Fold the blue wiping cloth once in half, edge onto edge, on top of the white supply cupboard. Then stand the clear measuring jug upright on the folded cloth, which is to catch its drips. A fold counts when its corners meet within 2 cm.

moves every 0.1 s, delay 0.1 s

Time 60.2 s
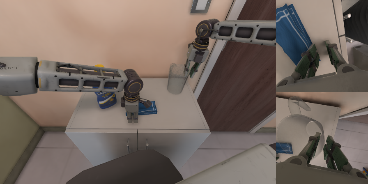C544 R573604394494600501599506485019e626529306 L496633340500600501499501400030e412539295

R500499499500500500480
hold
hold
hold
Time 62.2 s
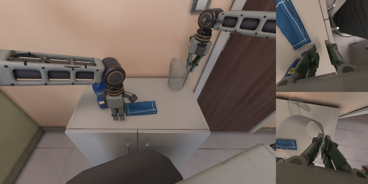C544 R572594392494600501599506485008e626527305 L481618334500600500499500400029e397530285

L518509524500497500500
L522512530500496500500
L523514531500497500500e534517518
L521514528501497500500e533515515
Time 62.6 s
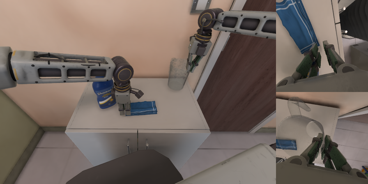C544 R572594392494600501599506485008e627527305 L488622344500600499502499400019e406535292

L513514518
L506514508
L501512502
L500510499
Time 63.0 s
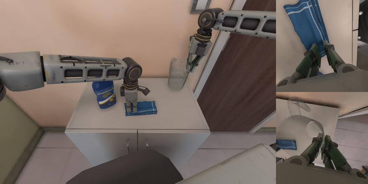C544 R572594392494600501599506485008e626527304 L495630353500600500505500400019e416541296

L500505492
L501500485
L500498483
L500498485
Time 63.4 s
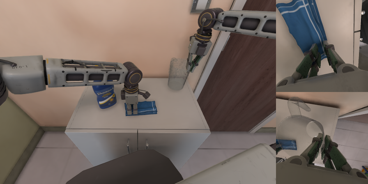C544 R572594392494600501599506485008e626527304 L495632350500600500505500400019e415541296

L499501490
L500504496
L500505499
L500503499e503501501
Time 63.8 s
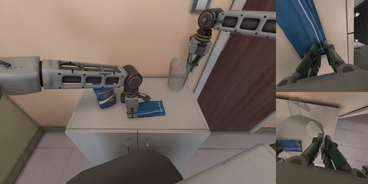C544 R572594392494600501599506485008e626527305 L495633346500600500505500400019e414540296

L499503498
L499503498500500500494
hold
hold
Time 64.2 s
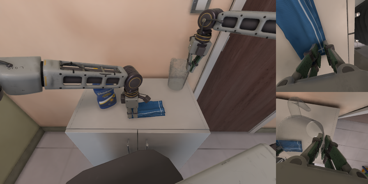C544 R572594392494600501599506485008e626527305 L495633346500600500505500400017e414540296

hold
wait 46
L499498499
L499491499
L497482497
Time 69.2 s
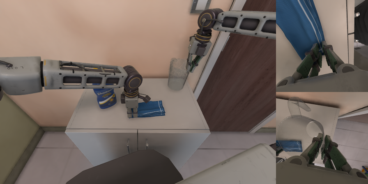C544 R572594392494600501599506485008e626527305 L495633346500600500505500400013e414540296

L494474494
L484473487
L472476479e471483484
L467481476e469485482
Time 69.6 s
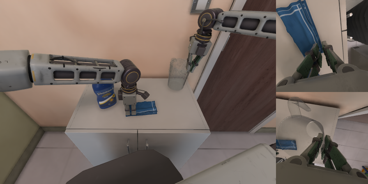C544 R572594392494600501599506485008e626527304 L492624344500600500505500400013e409535293

L471485478e473489483
L481490485e483494489
L491495493
hold
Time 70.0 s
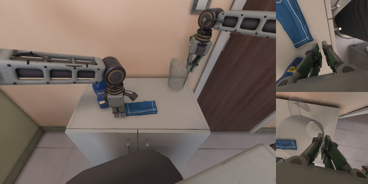C544 R572594392494600501599506485008e627527305 L480618335500600501505501400013e397529285

L500499499
hold
R495495495 L497497495
R488493489 L493494490
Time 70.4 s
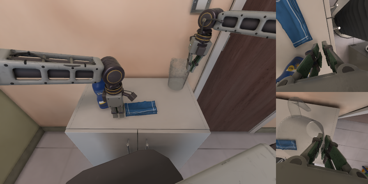C544 R572594392494600501599506485008e626527304 L480618335500600500505500400013e396529285

R479491481 L488489484
R470491474 L481484477
R464492469 L475482473500500499540
R461494467 L470482474500499499540e473491474
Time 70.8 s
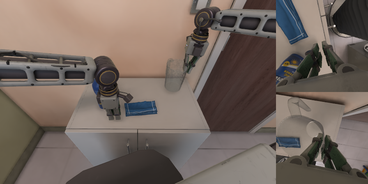C544 R564592385495600501599506485008e627526303 L475614329500600500505500400013e391527280

R460497467 L467483479500499500540
R460499467e491491505 L465484483499500501540
R460499467e489490507 L468487486499500500540
R460499466e487487507 L476490490499500500540
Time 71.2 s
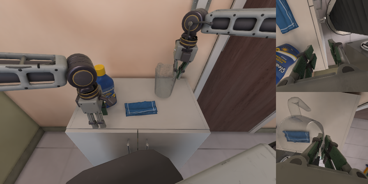C544 R547591372495600502599505485008e625522304 L462607321500600501505501400059e379524268

R461500467e484484508 L486494494500500500533
R464504469e482486509 L494498496
R470508475 L498498499
R478514482
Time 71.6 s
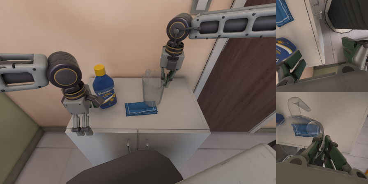C544 R531593359495600502599505485008e619516307 L455605318501600501505501400112e373524262

R487517489
R494517494
R499513498
R500509499
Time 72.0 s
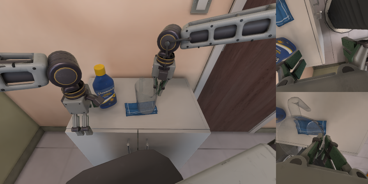C544 R525600354495600501599506485008e615514310 L455605318501600500505500400112e374524262

R500504499
hold
hold
hold
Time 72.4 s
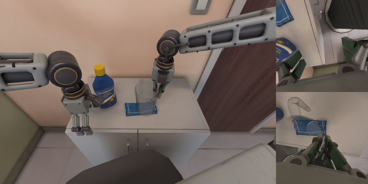C544 R525603354494600501599506485008e614514311 L455605318501600500505500400112e374524262

R500499499
R500500499500500500522
hold
hold
hold
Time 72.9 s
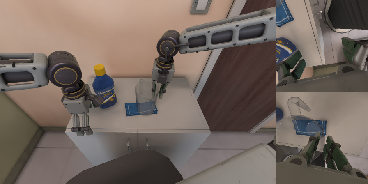C544 R525603354494600501599506485029e614514311 L455605318501600500505500400112e374524262

R500498499
R500493499
R500486498
R500476498
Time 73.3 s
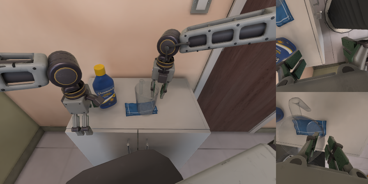C544 R525602354494600501599506485030e614514311 L455605318501600500505500400112e374524262

R501468498
R502460498
R505456498500500500540
R515458495500500500540
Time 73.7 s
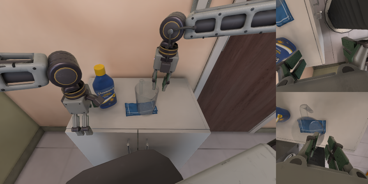C544 R526588354494600501599506485030e616512307 L455605318501600500505500400112e374524262

R526465491500500500540
R537476488500500499540e530525482
R542486487499500499540
R542493488499500499528
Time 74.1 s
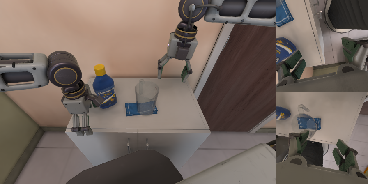C544 R538575350494600502599506485092e626518299 L455605318501600500505500400112e374524262

R538496488
R526497491
R511498495
R502499498500500499500
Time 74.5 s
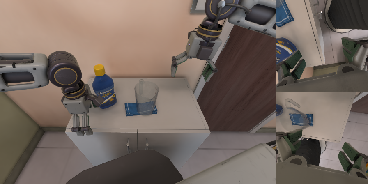C544 R551573346493600501599507485112e637536293 L455605318501600500505500400112e373524262

hold
hold
L505503500
L513509502
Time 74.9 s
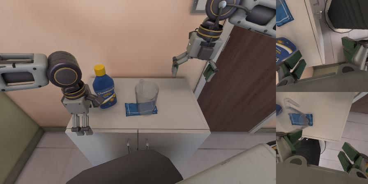C544 R551574346494600501599506485112e638537293 L455605318501600500505500400112e373524262

R499499499 L522516504
R499499499 L531523507
L535527508500500500500e531507534
L536528508
